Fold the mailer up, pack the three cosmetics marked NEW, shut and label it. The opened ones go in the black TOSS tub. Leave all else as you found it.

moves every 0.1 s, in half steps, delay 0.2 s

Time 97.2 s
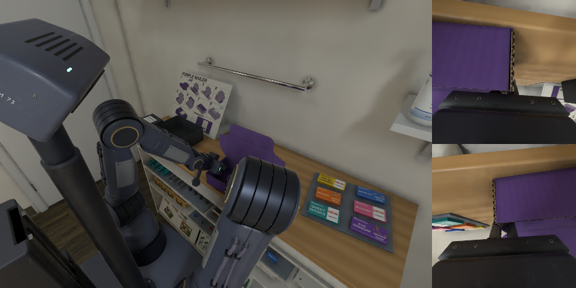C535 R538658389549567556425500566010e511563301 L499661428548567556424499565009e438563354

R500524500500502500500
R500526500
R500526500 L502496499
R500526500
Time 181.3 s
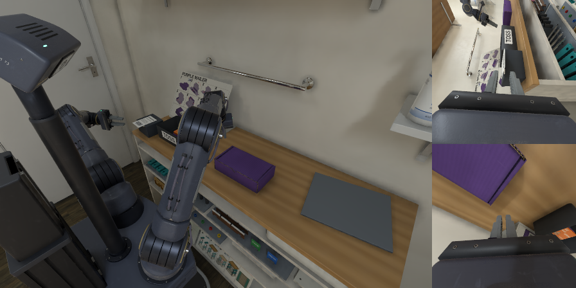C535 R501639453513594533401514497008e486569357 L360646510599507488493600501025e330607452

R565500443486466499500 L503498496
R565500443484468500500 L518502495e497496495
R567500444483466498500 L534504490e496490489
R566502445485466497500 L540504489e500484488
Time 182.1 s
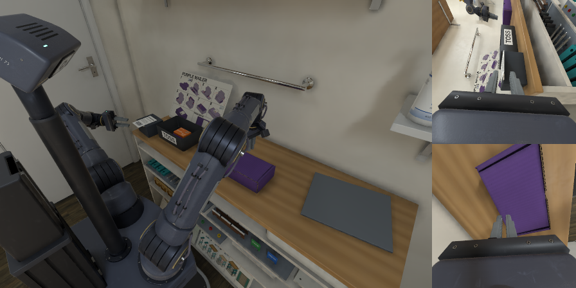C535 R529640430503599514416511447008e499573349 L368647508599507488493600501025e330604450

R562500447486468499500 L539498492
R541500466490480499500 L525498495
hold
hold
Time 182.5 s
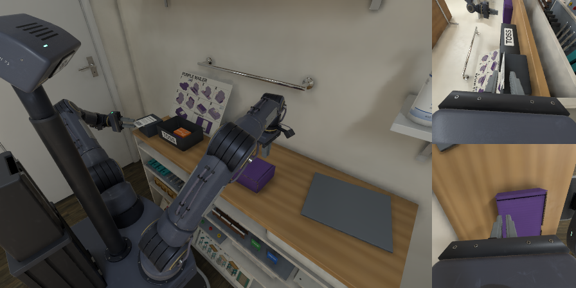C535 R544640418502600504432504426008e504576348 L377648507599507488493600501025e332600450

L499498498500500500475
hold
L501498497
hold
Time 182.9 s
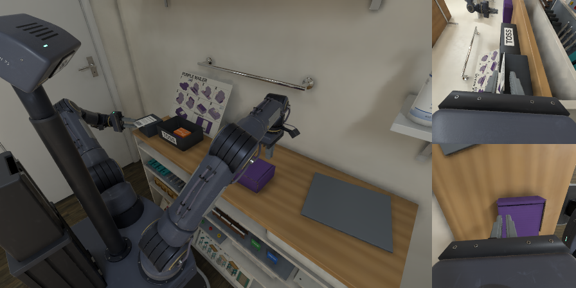C535 R545640417502600502435503424008e504576348 L378648507599507489493600501025e333600450

hold
hold
hold
hold
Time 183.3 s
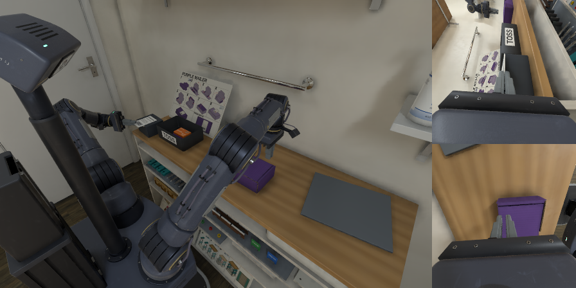C535 R545640417502600502434503425008e504576348 L378647507599506489494600501000e333600450

L489500488
L474498473
L449486446
L440470430500498500500
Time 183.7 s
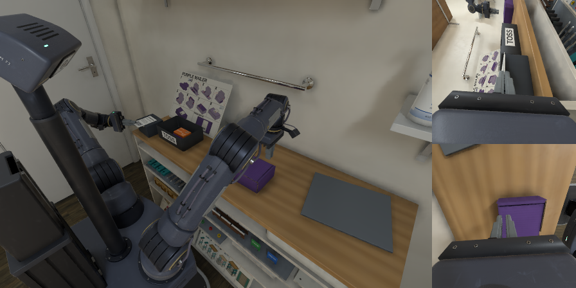C535 R545640417502600502434503425008e504576348 L378647506599506488494600501000e333600450

L469460419
L510458415
L544458414500500500500
L564462421
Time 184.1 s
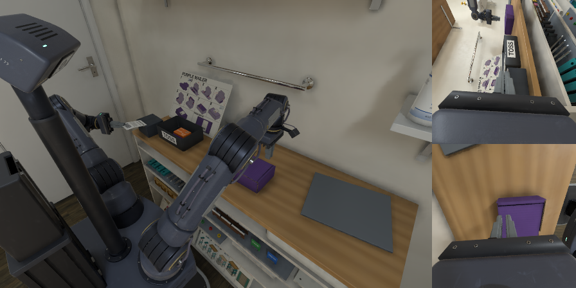C535 R545640417502600502434503425008e504576348 L369641491599507490494600501000e332592441

L580470430500500500500
L587480438
L592490444500500500500
L596496451
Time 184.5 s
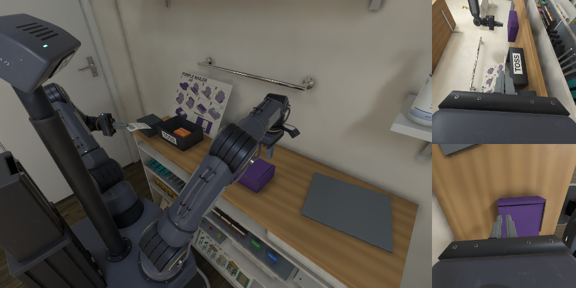C535 R545640417502600502434503425008e504576348 L386634474599507491493600501000e346574428

L596498455500498500500
L601500455
L601500455
L600500453502498499500
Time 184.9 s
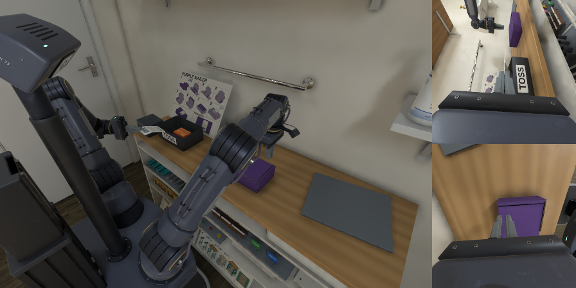C535 R545640417502600502434503425008e504576348 L404634465599506492494600500000e354569424

L600500453
L598500454
L599500456500498500500
L597500457
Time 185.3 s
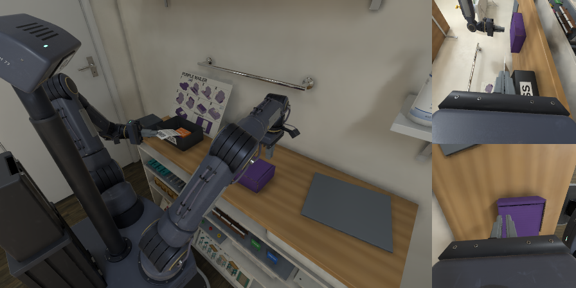C535 R545640417502600502434503425008e504576348 L426634456600506493494600501000e361565419

L597500457
L596498458500498500500
L597498457e474522549
L598498454499498498500e471538580
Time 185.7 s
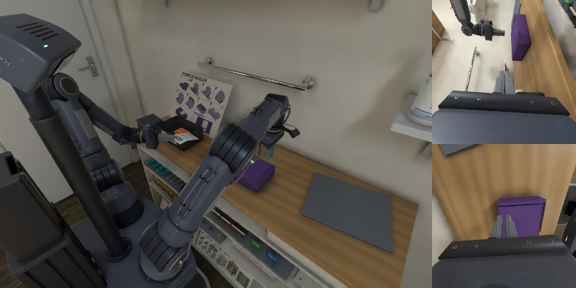C535 R545640417502600502434503425008e504576348 L450634446600506494494600501000e361565420

L595498456499496498500e486550602
L596500455e518554611
L600500453
L600500453
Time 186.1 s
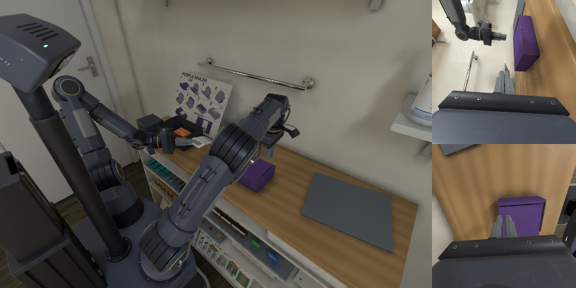C535 R545640417502600502434503425008e504576348 L468634438600505496495600500000e357572434

L600502453
L596502455500498500500e614524544
L582500461e600516524
L568500469e588496494
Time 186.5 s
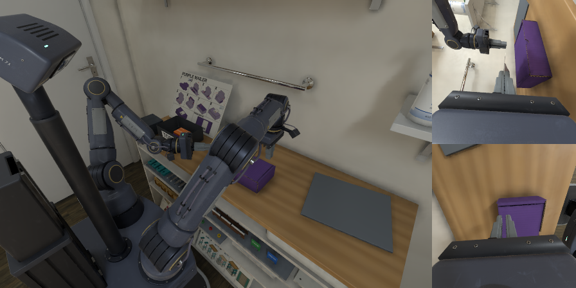C535 R545640417502600502434503425008e504576348 L490635428600505496495600500000e374580453

L561500473501498502500e585470455
L556502473e583456426
L550498474500498500500e575454412
L547498478e570458404
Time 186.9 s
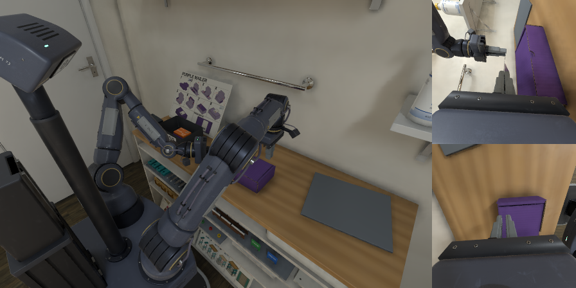C535 R545640417502600502434503425008e504576348 L506636421600506497494600501000e398576447

L544500480e565466395
L536496482e552474405
L517496490e527488446
R497498499
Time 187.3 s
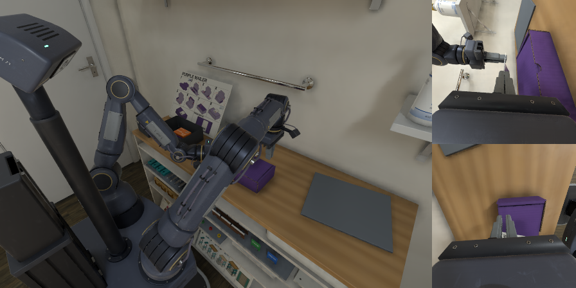C535 R545640417502600502434503425008e504576348 L516636417600505498495600500000e412569427

L498500501
hold
hold
hold
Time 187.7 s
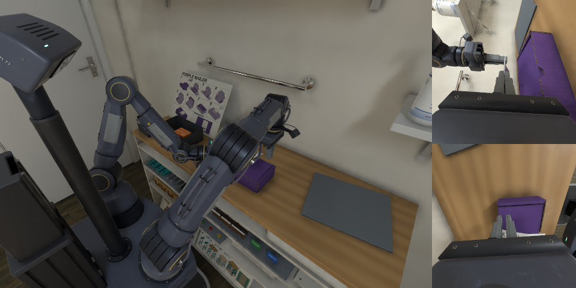C535 R545640417502600502434503425008e504576348 L516635417600506498494600500000e412568424

L495500498
hold
L496498500
hold
hold
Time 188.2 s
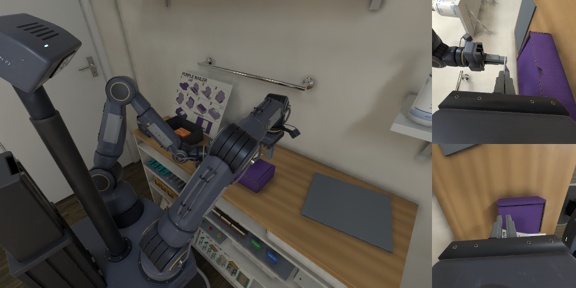C535 R545640417502600502434503425008e504576348 L516636416600506498494600500000e412568424

L498522497499500503500
R493500504 L498544492501502506500
R466510526 L497550490500502509500
R439522550 L492540490500500509500e523508487
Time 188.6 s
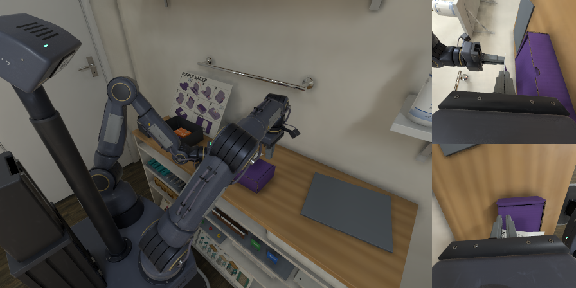C535 R545640417502600503434503425008e504576348 L516639416600507498493600500000e413569425

R435540552500502500500 L492532493500500512500e515498473
R450552542 L494524494501500513500e508494468
R473546522 L496512497e504494479
R489530509502500499500
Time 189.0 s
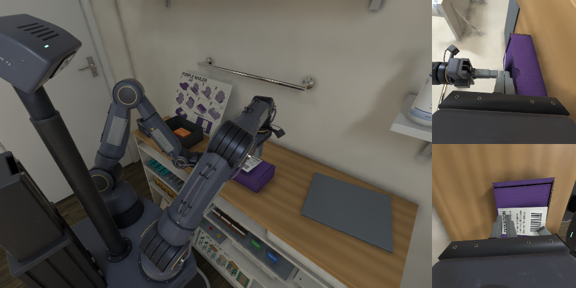C535 R534647426502600502434503425008e503577352 L515647415599515497485599500000e419570422

R498512501
hold
R499510498
hold
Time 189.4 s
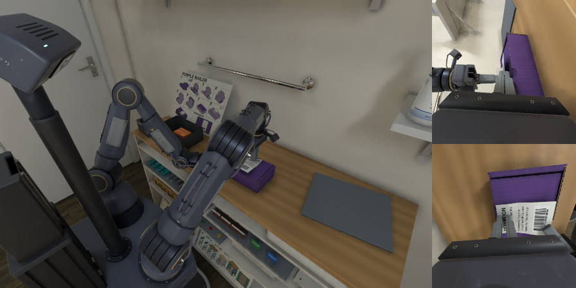C535 R532651428503600503434504425008e503577355 L515648415599517497483599501000e419570419

L499498498500500500510
L499494498500500500509
L496492497
L484494488e493488467
L471498477e497484429
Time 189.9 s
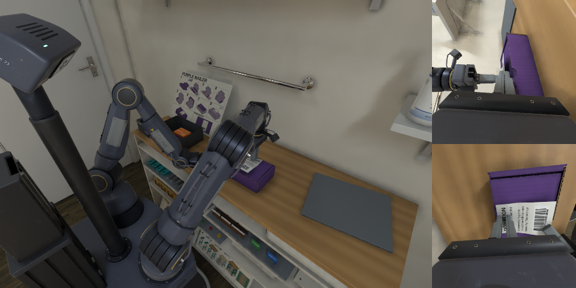C535 R532651428503600503434504425008e503577355 L515648415599517498483599500000e419570419

L467496473e500484402
R497506499 L462496478500502500500e497486401
R494496494 L446486505500512500500e474484469
R489486488 L427478534500524500500e442480548
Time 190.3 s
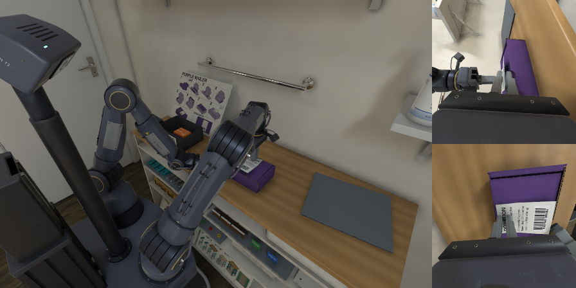C535 R532651428503600503434504425008e503578355 L510647411598517497483599500009e418567407

R478486478 L420466549500530500500
R472496470 L422458548500532500500
R480516477 L423452547502532499500
R491526491 L430454543502530499500
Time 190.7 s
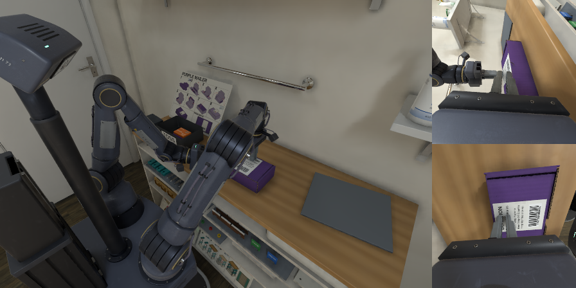C535 R530650426502600503434504425008e501576352 L496643415597517483483598503009e407563410

R494504494 L457472529500520500500
R489486488 L484490511
R480486477
R474496469
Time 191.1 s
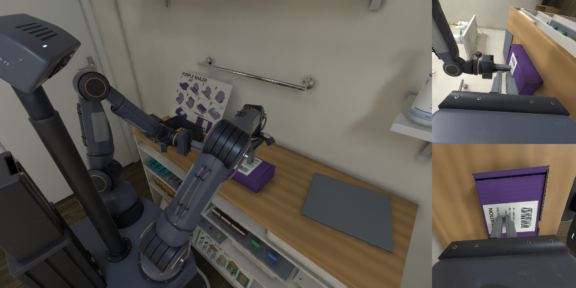C535 R527651422503600503434504425008e500573348 L483635424592517464484599506009e390562419

R480516477
R491526489 L500500500
R494504494
R489486488
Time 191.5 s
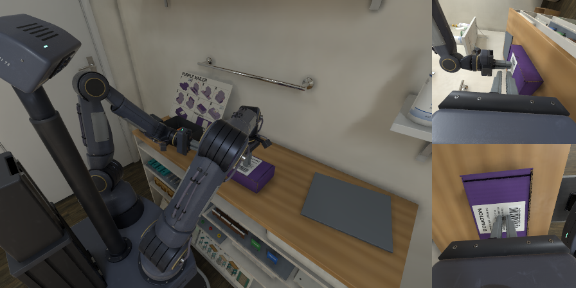C535 R523651418503600503434504425008e498571344 L482634424592517464484599506009e390562419

R480486477
R472496470
R478516478
R492528490
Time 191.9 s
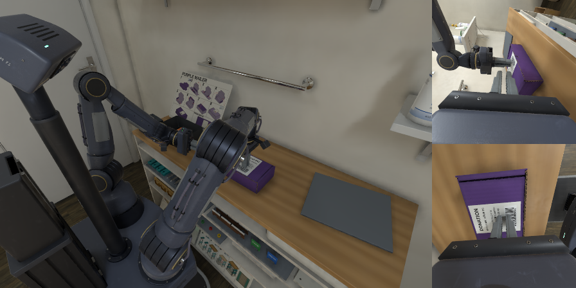C535 R521650415503600503434504425008e497570341 L483635424592517464484599506009e390562419

R499516498
R499508498
hold
hold
